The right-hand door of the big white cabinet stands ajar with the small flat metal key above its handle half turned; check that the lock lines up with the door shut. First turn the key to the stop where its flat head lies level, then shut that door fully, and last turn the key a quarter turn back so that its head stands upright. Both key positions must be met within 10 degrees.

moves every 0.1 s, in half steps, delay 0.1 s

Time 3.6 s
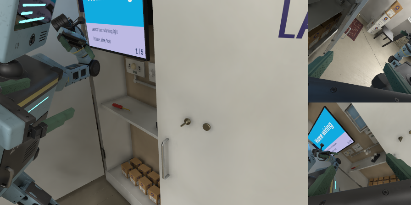C524 R443543359540506592582542462110e405614300 L423546486554549432447456427110e403582567

hold
R510508505
R525520511502502502460
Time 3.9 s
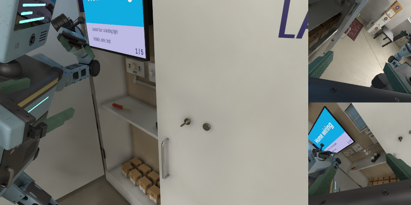C524 R444543359540506592582542462110e405614300 L423546486554549432447456427110e403582567

R542536518506504505460
R558548526507506507460
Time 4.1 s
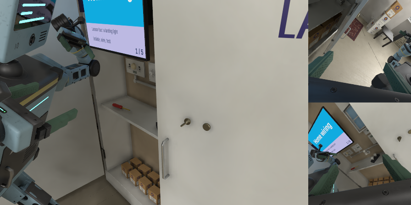C524 R447546360540506591581543461089e405616301 L423546486554549432448456427110e403582567

R571558533507508509463
R579564536507510509500
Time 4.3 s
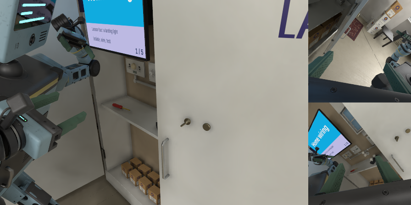C524 R454551363542504591579547461060e405620304 L423546486554549432448456427110e403582567

R581566538507510509500e506542543
R581564538507508509500e510540545
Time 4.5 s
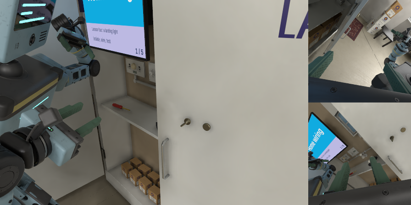C524 R462558367545503589576550459045e405625308 L423546486554549432448456427110e403582567

R583564538507508509500e510534545
R583564538507510511500e510530545
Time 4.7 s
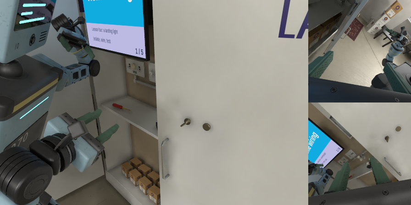C524 R471565371547502588573554459045e406629313 L423546486554549432448456427110e403582567

R582562542509510511500
R582560544509510509500
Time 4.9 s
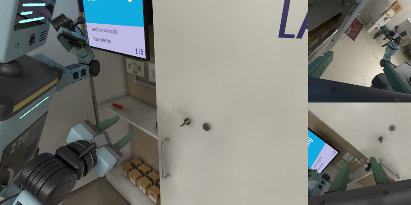C524 R480572376550502586570558458045e407632318 L423546486554549432448456427110e403582567

R584556547507510509500
R583554551507510509500
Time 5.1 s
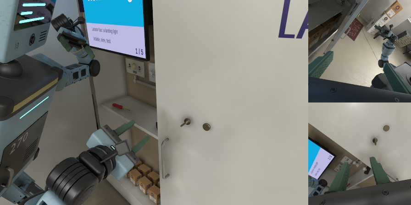C524 R489579381553501585566562458045e409635323 L423546486554549432448456427110e403582567

R577546552507510509500
R571538551507508509500
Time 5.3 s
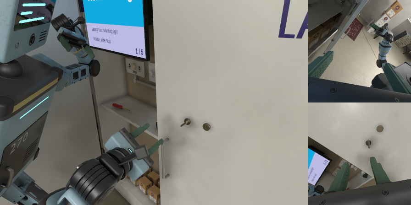C524 R498584386556500583563565457045e411637328 L423546486554549432448456427110e403582567

R560526546505506507500
R550516541504506504500
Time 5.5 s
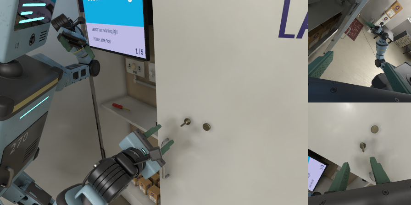C524 R505588392558500582560568458045e414637334 L423546486554549432448456427110e403582567

R535508532504506504500
R522502524
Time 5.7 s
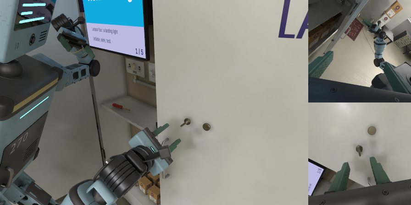C524 R510589396559500581558569457045e417637338 L423546486554549432448456427110e403582567

R511500513502502502500
hold
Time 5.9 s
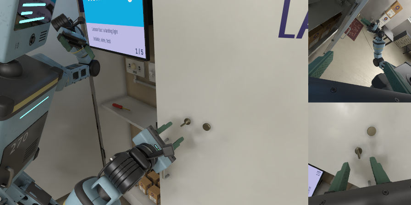C524 R512589398560500580557570457045e419636340 L423546486554549432448456427110e403582567

R500500500
hold
R500500500
R507498507
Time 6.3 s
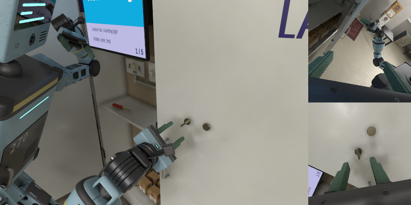C524 R512590399560500580556571457045e419636341 L423546486554549432448456427110e403582567

R518494520500500500477
R527492531
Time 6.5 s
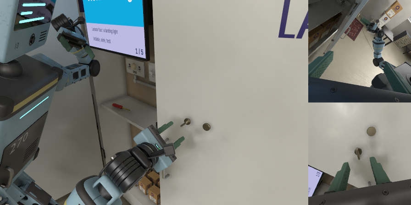C524 R513589399560500580556571457045e419636341 L423546486554549432448456427110e403582567

R531494533
R527496531e521490530
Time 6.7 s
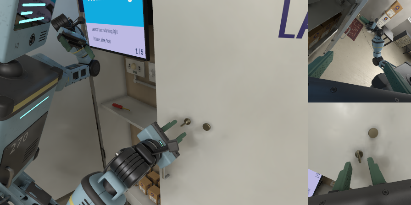C524 R515589402560500580556571458028e422634343 L423546486554549432448456427110e403582567

R522496524
R514498520
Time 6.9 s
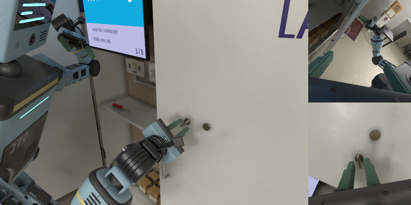C524 R518588406560500580556571458022e424633346 L423546486554549432448456427110e403582567

R509500511
R505502507
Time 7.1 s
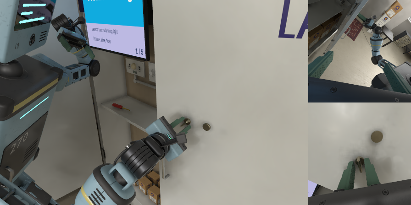C524 R520588408560500580557571458022e426632348 L423546486554549432448456427110e403582567

R502500502
hold
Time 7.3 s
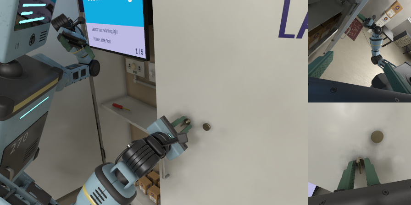C524 R521588409560500580556571458022e426632349 L423546486554549432448456427110e403582567

R500500500500500500478
hold
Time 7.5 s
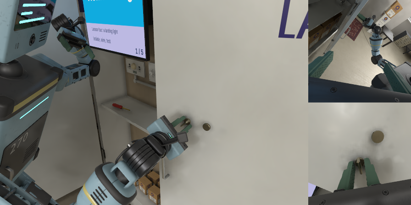C524 R521588409560500580556571458022e426632349 L423546486554549432448456427110e403582567

R500500500
hold
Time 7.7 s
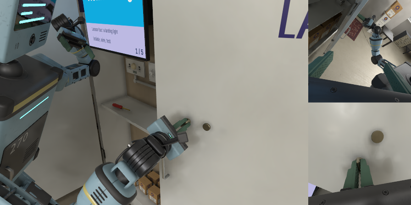C524 R521588409560500580556571458006e426632349 L423546486554549432448456427110e403582567

hold
hold
R500500498516500520500
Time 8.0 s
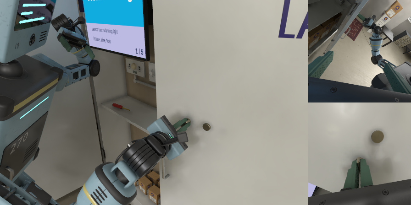C524 R521588409560500580556571457006e426632349 L423546486554549432448456427110e403582567

R500500498532502543500
R500500500546502563500
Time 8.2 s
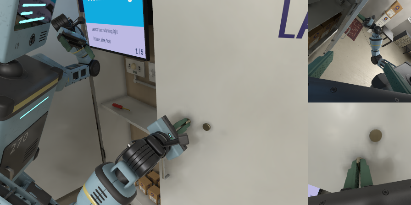C524 R521588409560500580549579463006e426632349 L423546486554549432448456427110e403582567

R500500500553502570500
R500498500548502563500
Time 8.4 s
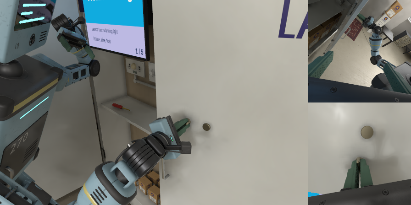C524 R521588409560500580528594479006e426633351 L423546486554549432448456427110e403582567

R500498500535502548500
R500498500519502526500
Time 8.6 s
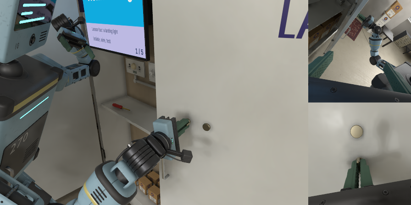C524 R521588409560500580507600495006e426633354 L423546486554549432448456427110e403582567

R500498500507502509500
hold
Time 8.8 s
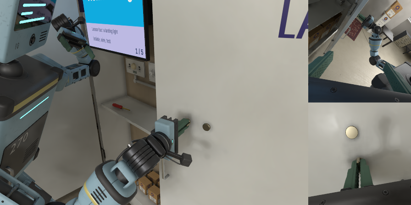C524 R521588409560500580500600500006e426634355 L423546486554549432448456427110e403582567

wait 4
R500496500
hold
hold
R513496515500504502500
R525496533500508500500
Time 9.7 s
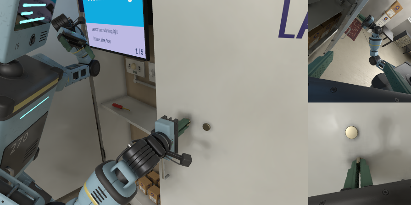C524 R521588409560500580500600500006e426634356 L423546486554549432448456427110e403582567

R543496553500510500500
R554496564500514500500e522476559
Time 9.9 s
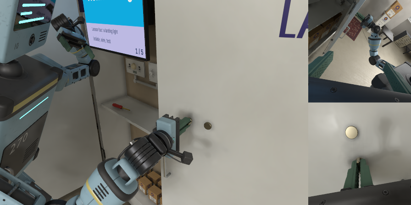C524 R523588412562500579500600500006e427633358 L423546485554549432448456427110e403582567

R561496570500514500500
R563496569500514500500
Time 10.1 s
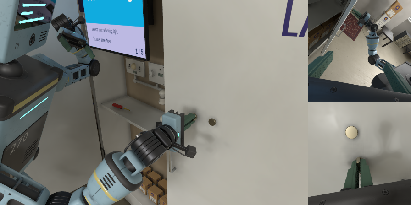C524 R529588419565500576500600500006e429630364 L423546486554549432448456427110e403581567

R558496560500514500500
R549496549500512500500
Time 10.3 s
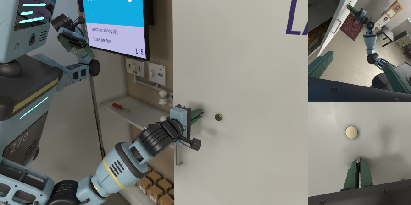C524 R536588427569500572500600500006e432626371 L423546486554549432448456427110e403581567

R537496536500508500500e520468522
R528496525500506500500e518472506
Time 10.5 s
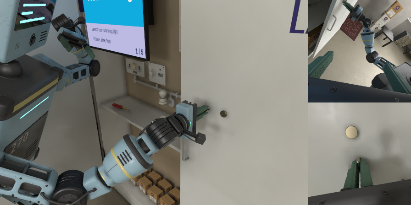C524 R542588433572500569500600500006e435622375 L423546486554549432448456427110e403582567

R520496516500506500500e514478501
R515496514
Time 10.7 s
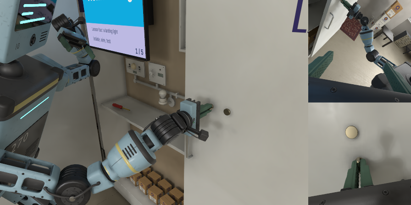C524 R545588436574500568500600500006e437619377 L423546486554549432448456427110e403582568

R511496509500504500500
R509496507e508486501
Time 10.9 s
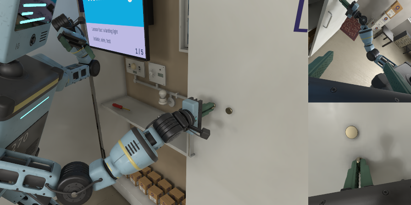C524 R547588438575500566500600500006e438616377 L423546486554549432448456427110e403582568

R507496507e509486495
R506496505500502500500e507488493
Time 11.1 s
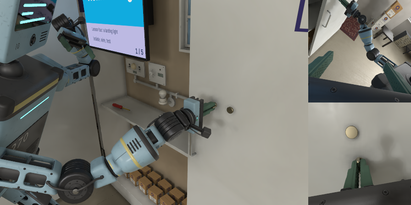C524 R548588439575500566500600500006e439615378 L423546486554549432448456427110e403582568

hold
hold
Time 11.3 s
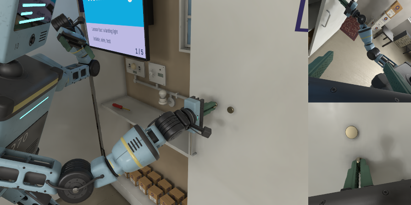C524 R549588440575500566500600500006e439614377 L423546485554549432447456427110e403582567

hold
hold
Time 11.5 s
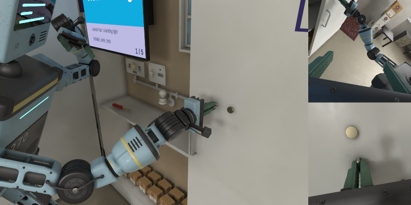C524 R549588440576500565500600500006e439614376 L423546486554549432448456427110e403582567

R506496503482502484500
R506496503461502466500
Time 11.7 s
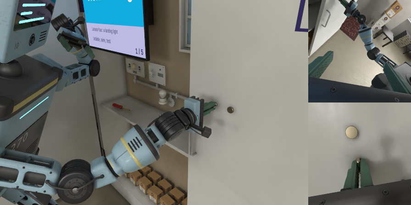C524 R549588440576500565501600499006e440614376 L423546486554549432448456427110e403582567

R506496503441502448500
R506498503426500436500
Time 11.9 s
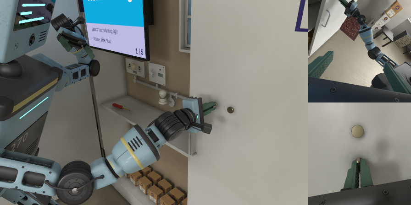C524 R549588440576500565515597482006e440613374 L423546486554549432447456427110e403582567

R506498503419500430500
R506498503419500430500
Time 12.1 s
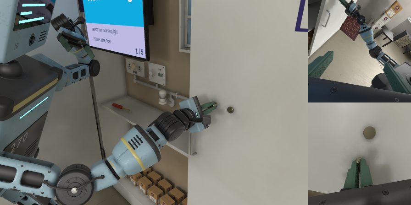C524 R549588440576500565538582456006e442612370 L423546486554549432447456427110e403582567

R506498503417500429500
R506498503420500432500
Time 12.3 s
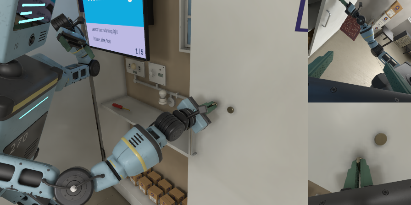C524 R549588440576500565555553436006e443609366 L423546486554549432447456427110e403582567

R506500503435500445500e515460471
R506500503453500463500
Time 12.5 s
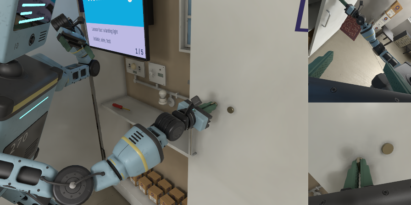C524 R549588440576499565564519426006e444606362 L423546486554549432447456427110e403582567

R506500503474500479500
hold
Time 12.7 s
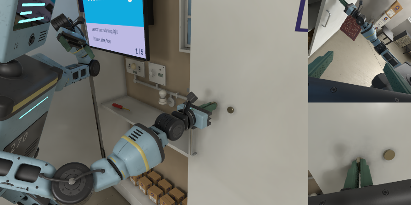C524 R549588440576499565565501424006e445603360 L423546486554549432447456427110e403582567

hold
R502500500498500500540
R500500498498500500540
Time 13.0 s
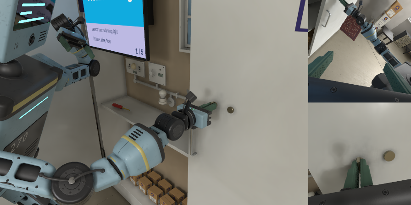C524 R549588440576499565565500424006e446602359 L423546486554549432447456427110e404582567

R496500496498500500540
R491504491498500500529
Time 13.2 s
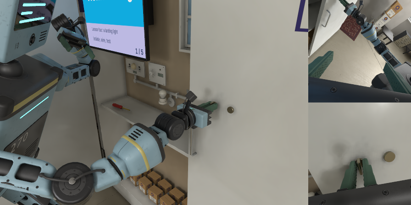C524 R549587440576499565565500424021e445602359 L423546486554549432448456427110e403582567

R478504482
R465502470
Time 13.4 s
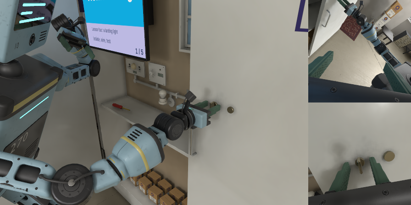C524 R548587439576499565565499424050e445604358 L423546486554549432448456427110e404582567

R446502454
R434500441
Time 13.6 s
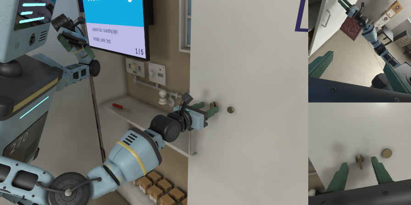C524 R544588436576500565565499424050e443608355 L423546486554549432448456427110e404582567

R432500441
R435500447e462534436
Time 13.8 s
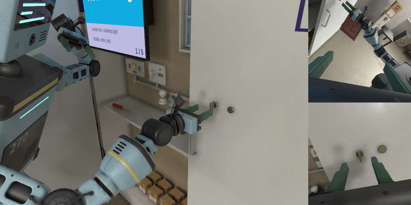C524 R537588430576500565565499424050e439615349 L423546486554549432447456427110e404582567

R452500461e473520449
R468500475e481512468
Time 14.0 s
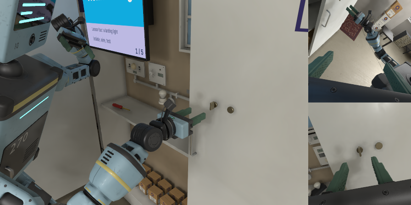C524 R532588425576499565565499424050e435619342 L423546486554549432447456427110e404582567

R485502488e491506487
Re496500496
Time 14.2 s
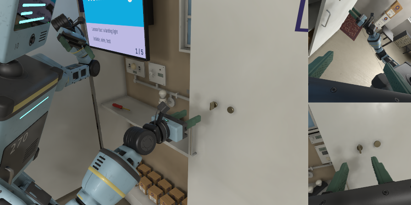C524 R527588421576500565565499424050e432620338 L423546486554549432447456427110e403582567

R500502500
hold
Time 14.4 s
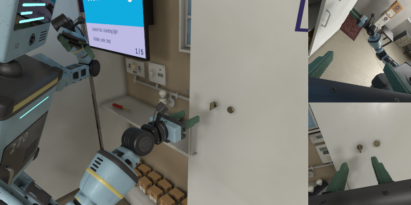C524 R526588420576500565565499424050e432621338 L423546486554549432447456427110e404582567

hold
hold
